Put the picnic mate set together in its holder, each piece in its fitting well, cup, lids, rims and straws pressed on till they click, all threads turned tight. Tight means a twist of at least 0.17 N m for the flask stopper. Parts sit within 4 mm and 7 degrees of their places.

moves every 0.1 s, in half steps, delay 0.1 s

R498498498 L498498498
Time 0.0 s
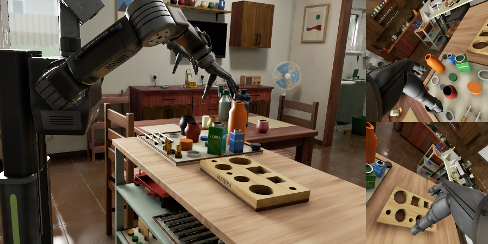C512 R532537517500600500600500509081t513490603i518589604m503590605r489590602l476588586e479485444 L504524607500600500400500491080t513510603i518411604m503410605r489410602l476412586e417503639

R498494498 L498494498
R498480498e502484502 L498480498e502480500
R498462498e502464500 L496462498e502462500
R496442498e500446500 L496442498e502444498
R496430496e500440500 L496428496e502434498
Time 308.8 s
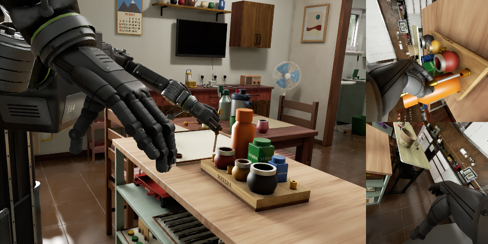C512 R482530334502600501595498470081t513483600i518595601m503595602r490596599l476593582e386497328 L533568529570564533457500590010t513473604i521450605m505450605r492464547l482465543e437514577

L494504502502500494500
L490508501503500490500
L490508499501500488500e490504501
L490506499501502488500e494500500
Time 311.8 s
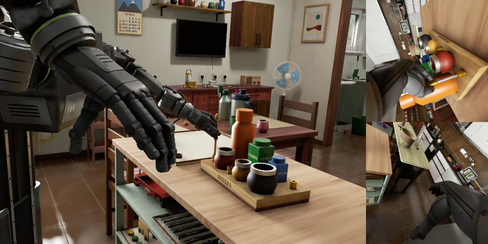C512 R482530334502600501595498470081t513483600i518595601m503595602r490596599l476593582e386496328 L532573529575557534457502590009t513472604i521450605m505450605r492464547l482465543e438514577

L498510500e510496501
L498510500
L498510500
L498508500
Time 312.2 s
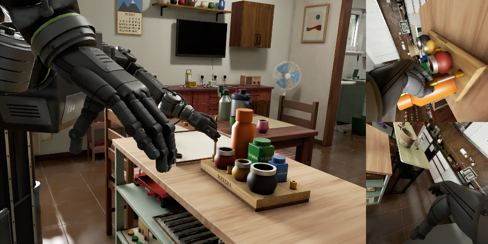C512 R482530334502600501595498470081t513483600i518595601m503595602r490596599l476593582e386497328 L532575529575557534458502591009t513472604i521450605m505450605r492464547l482465543e440513577

L498498500
Lt503489497
L500498502
hold
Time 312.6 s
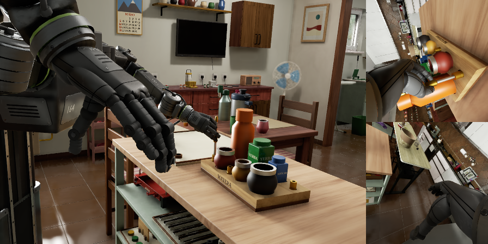C512 R482530334502600501595498470081t513483600i518595601m503595602r490596599l476593582e386497328 L532575529575557534457502590010t513473604i521450605m505450605r492464547l482465543e440513577

hold
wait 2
Lt503479492i498510496m499510496r500500501
L500504500t505468484i496516493m499516492
Lt505464479i496518491m499518490
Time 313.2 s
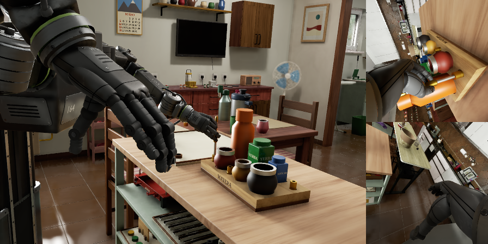C512 R482530334502600501595498470081t513483600i518595601m503595602r490596599l476593582e386497328 L532575529575557534457502590009t513472604i521451605m505451605r492464547l482465543e440513577

L498506500i496519491r500500499
L498506500t506465480i498521490
L500506502m501518490
L500508502i496520491
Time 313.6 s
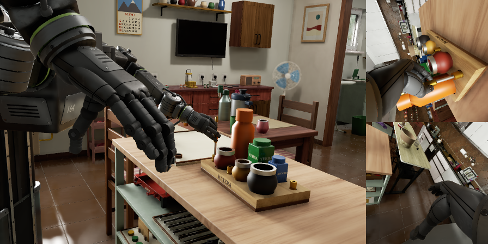C512 R482530334502600501595498470081t513483600i518595601m503595602r490596599l476593582e386497328 L532576528575557534458502591007t512470604i520451605m503451605r492464547l482465543e440513577

L500510502
L500512502
hold
L502512502
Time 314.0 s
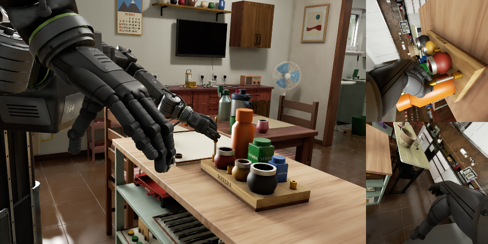C512 R482530334502600501595498470081t513483600i518595601m503595602r490596599l476593582e386497328 L531576528575557534458502591007t511470604i518450605m503451606r492464547l482465543e441513577

L502512504
L502512504
L502512504
Li498521490
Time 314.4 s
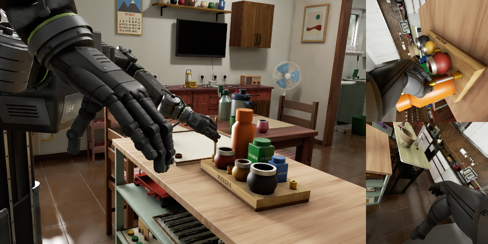C512 R482530334502600501595498470081t513483600i518595601m503595602r490596599l476593582e386497328 L531576528575557534458502591007t511470604i518450605m503451606r492464547l482465543e441513577

hold
Lt507465480i498520491m501519489
hold
Lt505472486i496514494m501515492
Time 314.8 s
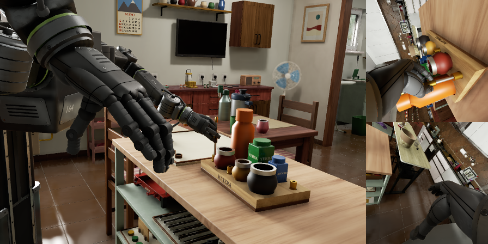C512 R482530334502600501595498470081t513483600i518595601m503595602r490596599l476593582e386497328 L531576528575557534458502591007t511470604i520451605m503451606r492464547l482465543e441513577

L502500506t502490497i500505498m501505498
L502490506t501501500i501500500m499500500
L502488506t500501500i502499500m498499500
Lt500501500i501498500m499498500
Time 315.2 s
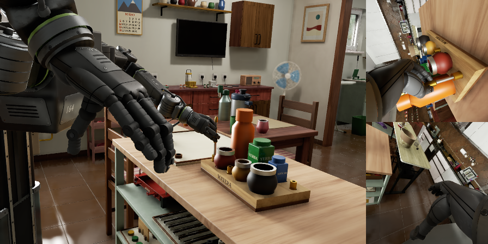C512 R482530334502600501595498470081t513483600i518595601m503595602r490596599l476593582e386497328 L531576528575557534457502590010t511473604i520450605m504450606r492464547l482465543e440513577

Lt499501500i501498500m499498500
L496492498502502500500t500504500i500494500m499494500r500501501l500501501
L496476498t500510500i500489500m500490500r500501504l500500502
L498452500t501511500i499489500m501489499r500501503l500501503
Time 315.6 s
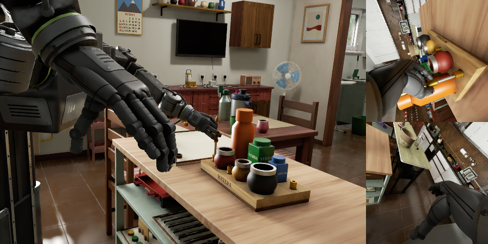C512 R482530334502600501595498470081t513483600i518595601m503595602r490596599l476593582e386497328 L532575529575557534458502591015t511475604i521447605m503447606r492464547l482465543e440513577

L500418502t501508500i499493500m502493499r500501506l501502503
L500388502r500501504l501502504
L496366504498498502500r500501504
L491360509498494504500l500500503
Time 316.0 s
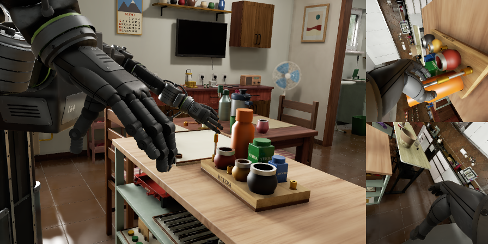C512 R482530334502600501595498470081t513483600i518595601m503595602r490596599l476593582e386497328 L532565529575557534458501591035t512485604i520437605m505437605r492466553l482467547e435511577

L478390528491486511500r500500502
L466430547484478521500
L457472565478470526500
L454498575476466530500
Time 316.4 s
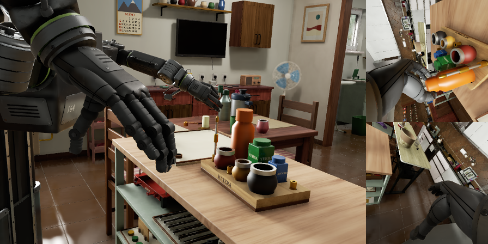C512 R482530334502600501595498470081t513483600i518595601m503595602r490596599l476593582e386497328 L530547532570562536453502588036t512485604i520437605m505437605r492466555l482467550e428505577

L452514578474464528500
L451522580472462528500
L451526580470462526500
L451528580468462526500e455478486
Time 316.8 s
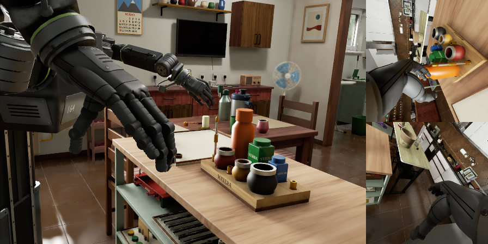C512 R482530334502600501595498470081t513483600i518595601m503595602r490596599l476593582e386497328 L521549545550578538435505576036t512485604i520437605m505437605r492466556l482467550e417500575

L451530580466462523500e457482487
L451532582464462521500e459484487
L451532582464462519500e461486487
L451534582465462517500e467490487
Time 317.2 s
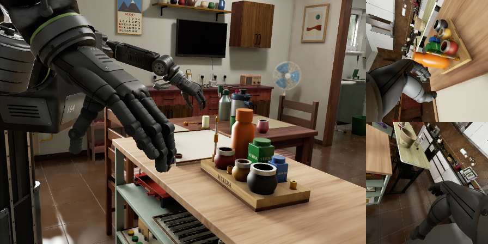C512 R482530334502600501595498470081t513483600i518595601m503595602r490596599l476593582e386497328 L513554557533589531421509560036t512485604i520437605m505437605r492466556l482467550e411497573

L451534582463462515500e465504489
L449536584463462513500e465512489
L449536584461464511500
L449538584461464509500
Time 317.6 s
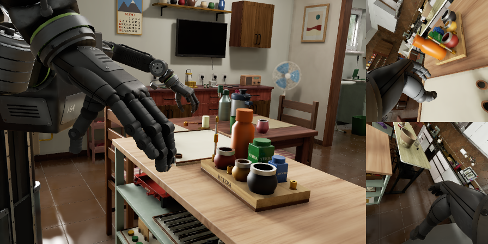C512 R482530334502600501595498470081t513483600i518595601m503595602r490596599l476593582e386497328 L507559568522596520411511544036t512485604i520437605m505437605r492466556l482467550e407497572

L449538582459464507500
L447538582459462505500
L447540584460462503500
L447540582460462501500
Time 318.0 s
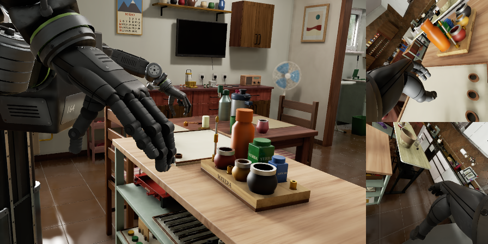C512 R482530334502600501595498470081t513483600i518595601m503595602r490596599l476593582e386497328 L499565580516599502404515523036t512485604i520437605m505437605r492466556l482467550e402503571

L447542582460462497500
L447542582460462495500
L447544582460464493500
L445544582463464491500
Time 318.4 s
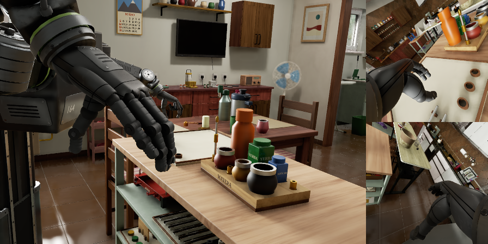C512 R482530334502600501595498470081t513483600i518595601m503595602r490596599l476593582e386497328 L490572594518597482402518497036t512485604i520437605m505437605r492466556l482467550e398513569

L445546582463464489500
L445548582463462487500
L446550578465464485500
L448552574467466485500e515580487
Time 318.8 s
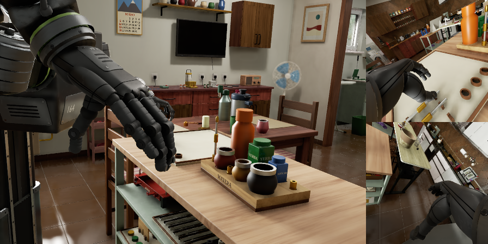C512 R482530334502600501595498470081t513483600i518595601m503595602r490596599l476593582e386497328 L483578605527591469405521478036t512485604i520437605m505437605r492466556l482467550e397521568

L459556559475472488500e519584484
L471558542481480490500e525580484
L484548523488486495500
L491532511
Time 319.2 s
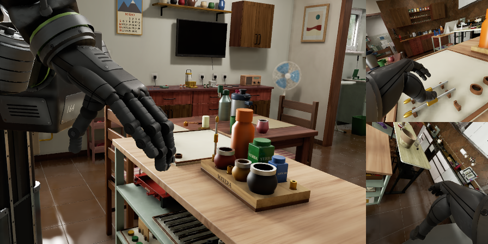C512 R482529334502600501595498470081t513483600i518595601m503595602r490596599l476593582e386497328 L476587615540583460412523459036t512485604i520437605m505437605r492466556l482467550e401536565

L496516506
L498506502
hold
hold
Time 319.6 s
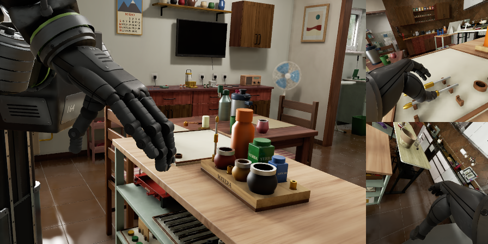C512 R482530334502600501595498470081t513483600i518595601m503595602r490596599l476593582e386497328 L476590616541582460413522456036t512485604i520437605m505437605r492466556l482467550e402537565

L500500500
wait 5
L502498498
hold
hold
hold
L500518498500498500500t501497500i500503500m500502500
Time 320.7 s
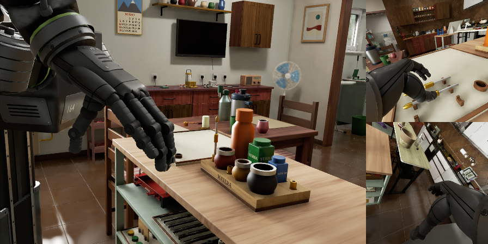C512 R482530334502600501595498470081t513483600i518595601m503595602r490596599l476593582e386497328 L476590616541582460413522456036t512485604i520437605m505437605r492466556l482467550e402537565

L500538498t501495500i500505500m500505500
L500552498498496500500i500505500
L502554498t500496500i500505500m500505500
L502542498t500496500i500505500m500505500e519534491
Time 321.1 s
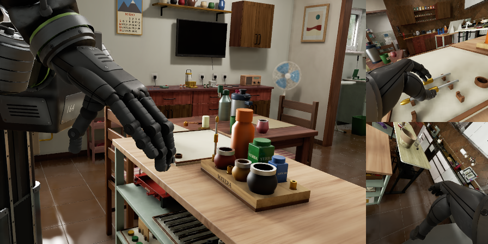C512 R482530334502600501595498470081t513483600i518595601m503595602r490596599l476593582e386497328 L476595616542581460414522455027t513481604i520442605m505441605r492466556l482467550e403540565

L500530500t500496500i500505500e515528491
L500518498t500496500i500505500m500505500e511520493
Lt500496500i500505500m500505500
L500504500502500500500t500496500i500505500m500505500
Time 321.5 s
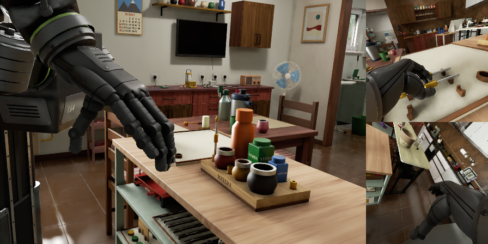C512 R482529334502600501595498470081t513483600i518595601m503595602r490596599l476593582e386497328 L476600616542581460414522454016t513476604i520448605m505447605r492466556l482467550e406545563

L500502500502502500500t500496500i500506500m500505500
Lt500496500i500506500m500505500
Lt500498499i499502499m500501499
Lt500493498i499504498m500502498r500500498l500500499
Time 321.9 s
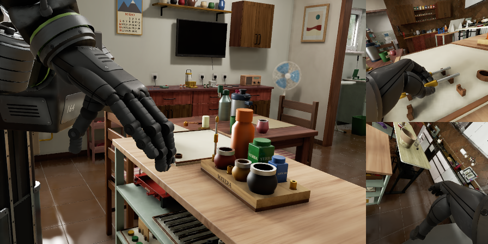C512 R482530334502600501595498470081t513483600i518595601m503595602r490596599l476593582e386497328 L476600616542582460414522455011t513475605i521451606m505450606r492466556l482467550e406545563

L498496498500502500500t501488496i498505497m500504497l500500498
L498480498i499506498r500500497l501500498
L502458494502504500500i498507498m500506498l501500498
L514436475508510503500r500500498l501499498
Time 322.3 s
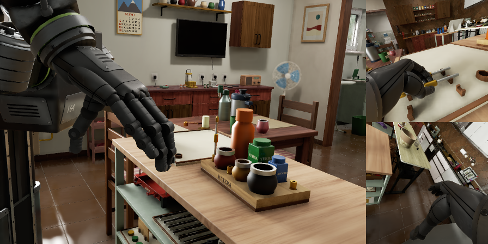C512 R482530334502600501595498470081t513483600i518595601m503595602r490596599l476593582e386497328 L476599616541582460413522456010t513473604i520451606m505450605r492466553l482467548e406545563

L528422452515520507500r500500498
L542420427523528512500r500500498l500500498e453430510
L551426412527536514500e463422513
L556432402529540512500t501489497r500500498l500500498e475422516
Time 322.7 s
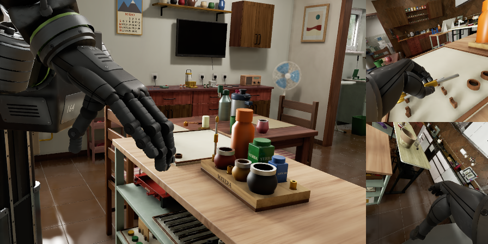C512 R482530334502600501595498470081t513483600i518595601m503595602r490596599l476593582e386497328 L481587608532588464407521469010t513473604i519451606m505451605r492466551l482467546e398535565

L558438398531540511500e487430517
L558442398531542509500
L559444396533542509500r500499498l500499499
L557444396534542507500
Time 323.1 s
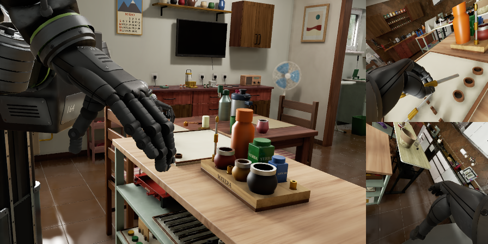C512 R482530334502600501595498470081t513483600i518595601m503595602r490596599l476593582e386497328 L488579595522594473402519490010t513474604i519451606m505451605r492466549l482466544e397526566

L557446396534540505500
L557448396534540503500
L556448398532540501500r499499499l500499499
L554450398532542499500
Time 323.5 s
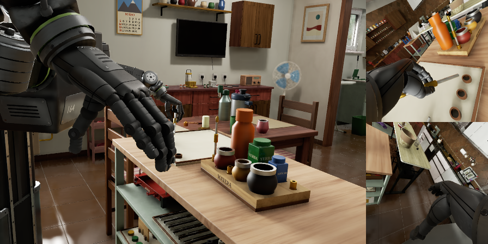C512 R482530334502600501595498470081t513483600i518595601m503595602r490596599l476593582e386497327 L496571580514598487402516514010t513474604i519451606m505451605r492465548l482465544e399517569

L554450398532542497500
L554452398535542493500
L554452398535540491500e547480520
L552452398533540489500e553488518
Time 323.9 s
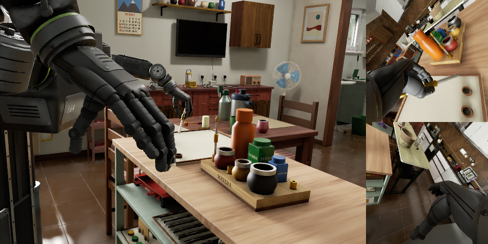C512 R482530334502600501595498470081t513483600i518595601m503595602r490596599l476593582e386497328 L505564565514599501408513537010t513474604i519451606m505451605r491464547l482464543e404511572

L552454398531540488500e557494519
L550454400531542486500
L550456400531542484500
L550458400530540482500
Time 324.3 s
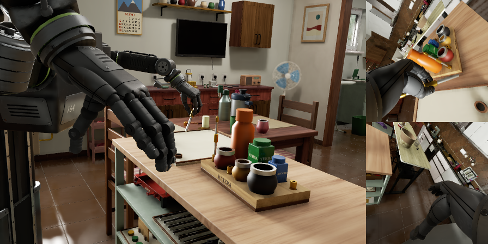C512 R482530334502600501595498470081t513483600i518595601m503595602r490596599l476593582e386497328 L514556548523596516421509560010t513474604i519451606m505451605r491464547l482464543e415509575

L550460400528540480500
L550460400528540478500
L550462402526542476500
L550466402526542476500
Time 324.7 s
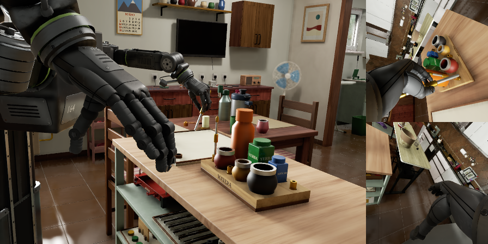C512 R482530334502600501595498470081t513483600i518595601m503595602r490596599l476593582e386497328 L521551535535591523434507575010t513474604i519451606m505451605r491464547l482464543e424508577

L548468402524542474500
L548472404522540474500
L548476404520540472500
L548486404519540469500
